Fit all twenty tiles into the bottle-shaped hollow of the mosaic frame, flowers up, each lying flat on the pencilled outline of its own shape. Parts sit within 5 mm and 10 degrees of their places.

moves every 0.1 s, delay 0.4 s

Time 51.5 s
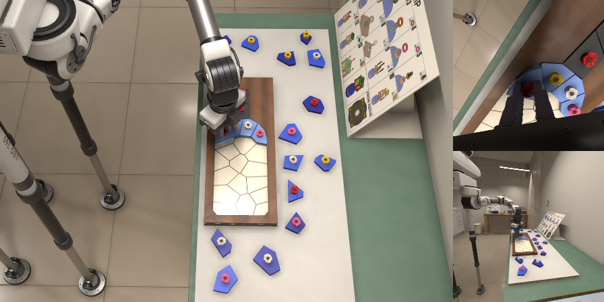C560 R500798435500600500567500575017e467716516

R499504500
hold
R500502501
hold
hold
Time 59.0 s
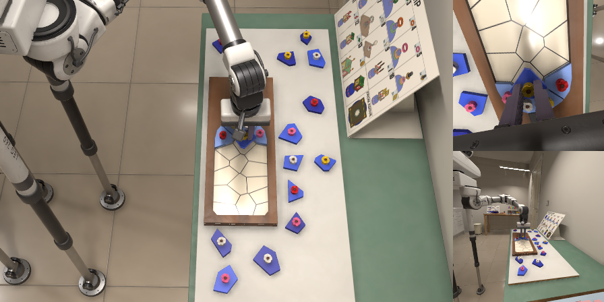C560 R513797431500600500400500499017e475712509

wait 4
R500502500
R500504500
R500506500
R500506500500499499500
R500506500
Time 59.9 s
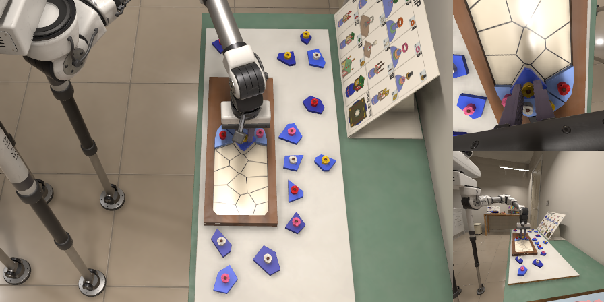C560 R513798431500600500400500499017e475713509

R500505500500500500500
R500504500
hold
R500502500
hold
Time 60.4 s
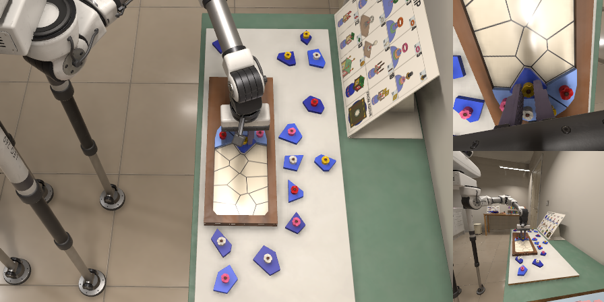C560 R513801431500600500400500498017e476714509

hold
hold
R500500500500500500512
hold
hold
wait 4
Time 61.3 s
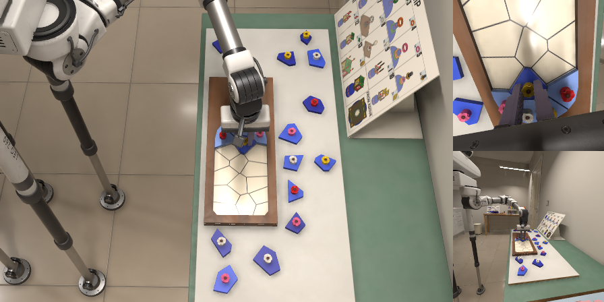C560 R513802431500600500400500499017e476715509

hold
R500495500
R501489500
R505485498500503500500
R511484496500508500500
R525489491500517500500
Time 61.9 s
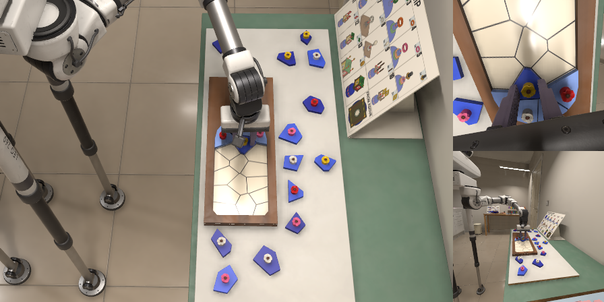C560 R513802431500600500400500499029e476715509

R537496485500525501500
R546501481500531501500
R549504481500534500500
R542509484500529499500
R531514488500521499500
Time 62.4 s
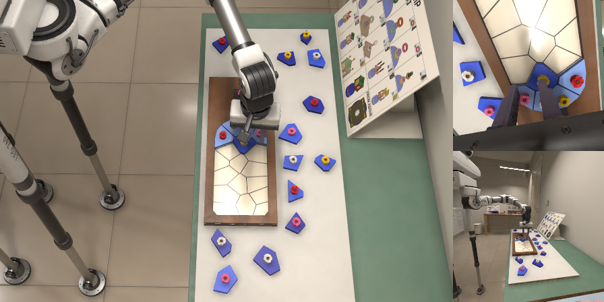C560 R520795428500600500401500517029e478712506

R517514493500512499500
R507510498500505499500
hold
R500501500
hold
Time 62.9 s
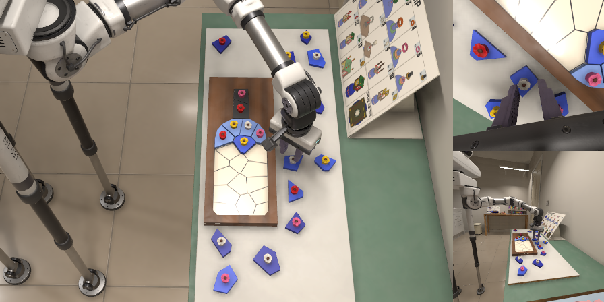C560 R541800419500600500421500562029e490718492

hold
R500500500
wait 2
R500505499
R501509499
R501510500
R500508500
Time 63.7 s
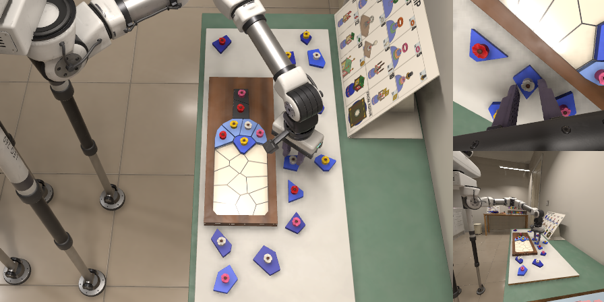C560 R542802419501600500423500563029e491720491

R500505500
hold
hold
R499500500500500500472
hold
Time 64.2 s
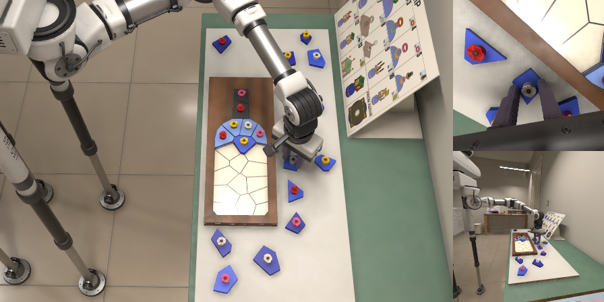C560 R542806418501600500423500563029e492722490

R500500500
hold
hold
hold
hold
hold
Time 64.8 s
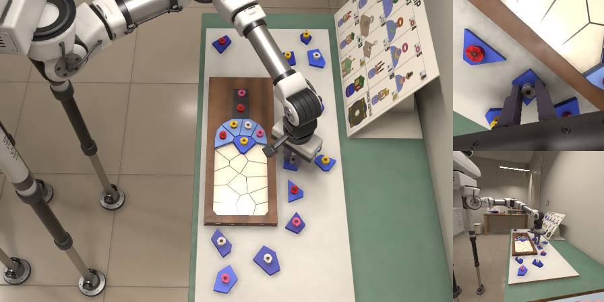C560 R542806419501600500423500563018e492722490

R500494500
R500486500
R498477500500497501500
R495472501500492501500
R489477502500482500500
R483487503500471500500
R479495504500462500500
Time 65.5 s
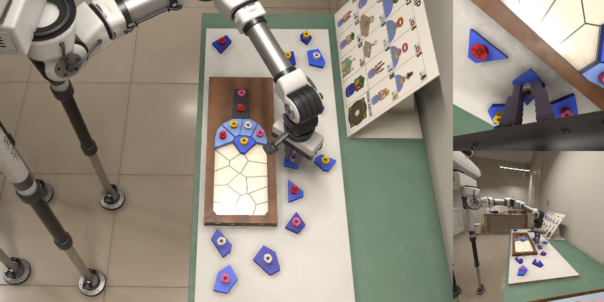C560 R542802418501600500422500563017e492721491

R476499505500457500500
R474501504500455500500e489496514
R474500504500454500500
R474500504500453500500
R474500505500453500500
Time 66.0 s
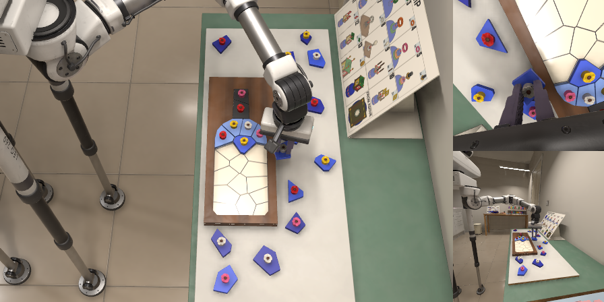C560 R534793420500600500402500519017e488714495

R474501505500454500500
R474501505500454500500
R474500505500454500500
R474500504500454500500
R476501504500458500500
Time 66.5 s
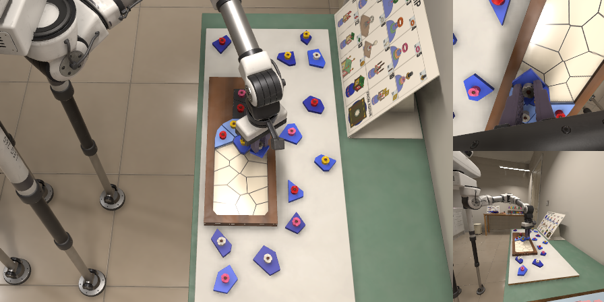C560 R520794423500600500422500437017e482710501

R480503503500464500500e493499507
R486507502500474500500
R492510501500485500500
R497509501500494500500
R499506500
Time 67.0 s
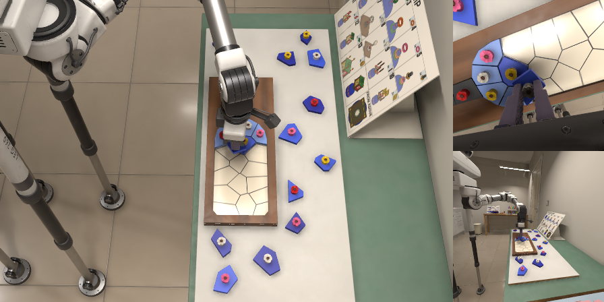C560 R506794425500600500492500400017e477705506

R500503500
R500501500500500500500
hold
hold
hold
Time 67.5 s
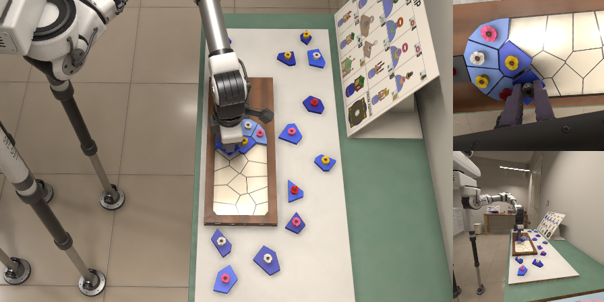C560 R503798426500600500512500401017e476707507

R500501500
R500503500500499500500
R501505500
R501506500
R500506500
R499505500
R500504500
R500503500
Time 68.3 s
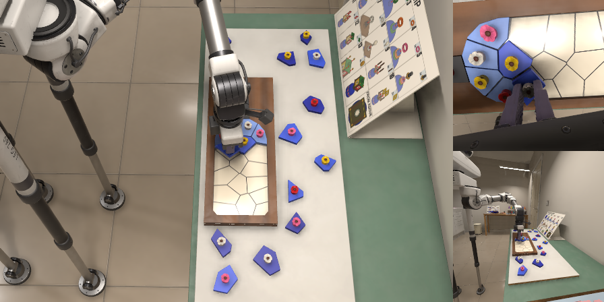C560 R504799426500600500513500401017e477708507

R500502500
R500501500
hold
hold
R500500500500500500512
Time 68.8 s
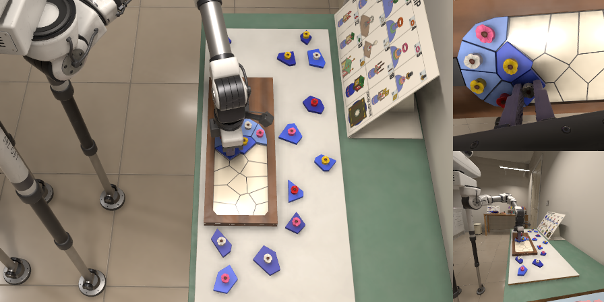C560 R503802426500600500513500401017e477710506

hold
hold
hold
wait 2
R500495500
R501489500
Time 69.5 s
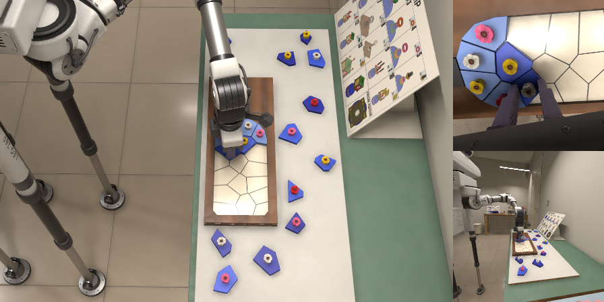C560 R503802426500600500513500401029e477710506

R505484502500503500500
R510484504500507500500
R523489508500514500500
R536496513500521501500
R545499516500527501500
R550500517500530500500
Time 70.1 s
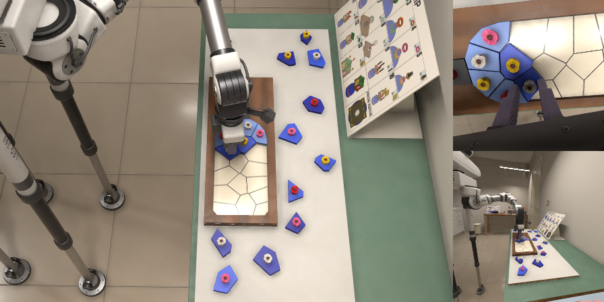C560 R505797426500600500510500400029e476707507

R551501517500531500500
R549504517500530499500
R540510514500525499500
R529515511500518500500
R516514506500510500500
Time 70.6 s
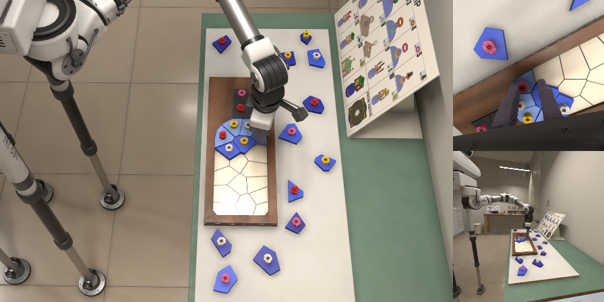C560 R527795434499600500465500406029e478709506

R506510502500504499500
R502504500
hold
R500501500
hold
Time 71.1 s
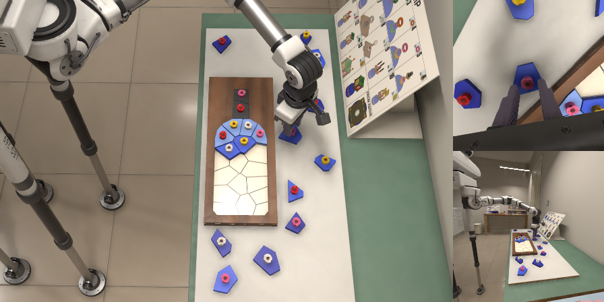C560 R543801439499600500436499423029e483716502

hold
hold
R500504500
R500508500
R500509500
R500508500
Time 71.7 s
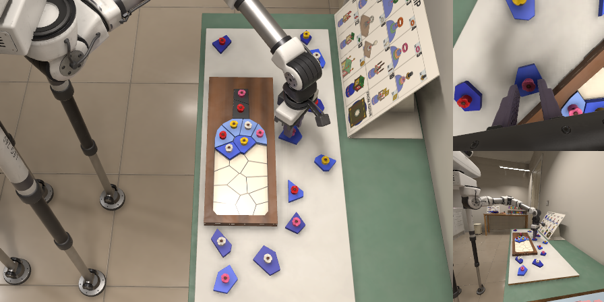C560 R543802439500600500436500423029e483717502

R500505500
hold
hold
R500499500500501500472
hold
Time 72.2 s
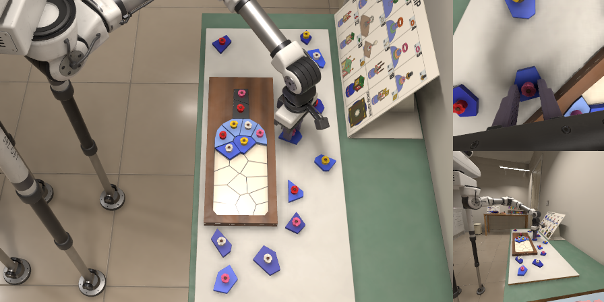C560 R543806439500600500436500423029e483719502

R500500500500500500500
hold
hold
hold
R500494500
R500487500
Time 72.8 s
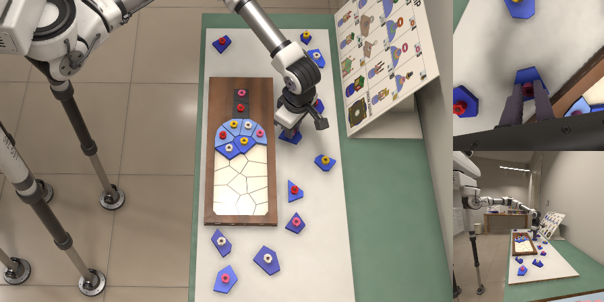C560 R543806439500600500435500424017e483719502

R499477499500497500500
R496472497500492500500
R493477495500482500500
R489487492500472500500
R486495490500463500500
R484499488500458500500
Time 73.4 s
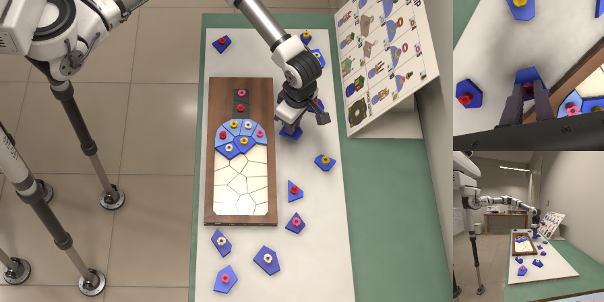C560 R543798439500600500438500422016e483716502

R483500488500456500500
R482500488500456500500e500494498
R482500488500456500500e500495498
R483500487500455500500
R483500487500455500500
